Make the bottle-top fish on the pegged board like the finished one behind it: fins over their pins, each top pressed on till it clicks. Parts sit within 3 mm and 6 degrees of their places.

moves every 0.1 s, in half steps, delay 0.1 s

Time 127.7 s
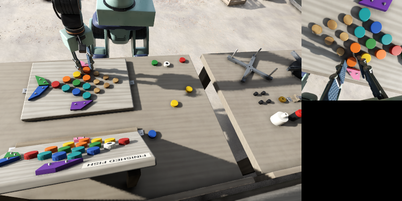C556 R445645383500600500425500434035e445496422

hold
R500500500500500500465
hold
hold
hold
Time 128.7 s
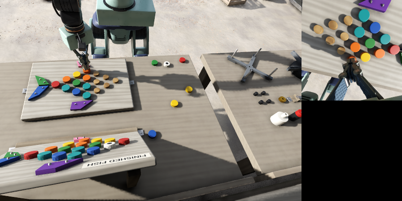C556 R445644383500600500425500434000e445495423

R500518500
R500510498
hold
R500510500
hold
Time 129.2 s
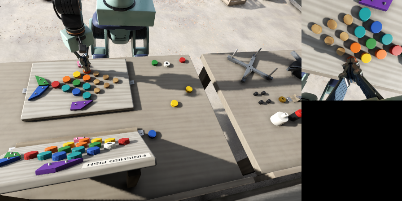C556 R445646383500600500425500434000e444496420

hold
R500514500
R500518500
R500524500
R500528500
R500528498
R500526498
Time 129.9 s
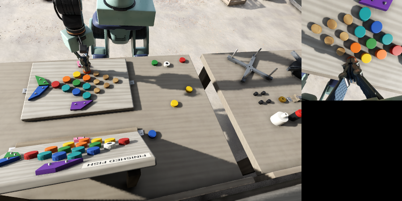C556 R445646383499600500425499434000e445496420

R500518498
R500508500500500498500
R500506500
hold
hold
R500498498
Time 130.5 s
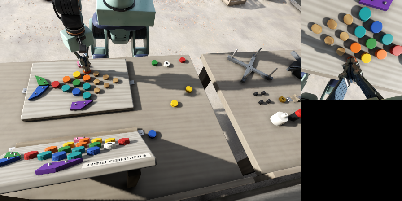C556 R445646383500600500425500434000e444496421

R500488498
R504474499
R516466503500500500540
R542476504500500500540
R568488505500500500540
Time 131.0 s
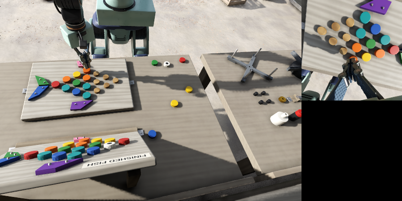C556 R448640383500600500425500434005e447494425

R589494503500500500538
R598496498
R599498492
R600500488
R597502482
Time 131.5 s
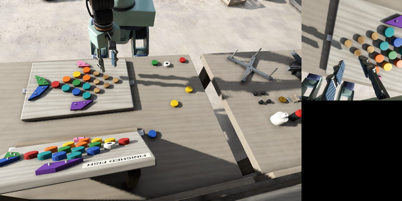C556 R470639383499600499425499434048e460491422

R597502474
R595502463e526518458
R590500454e523522455
R582500444e525524454
R575500437e525528452
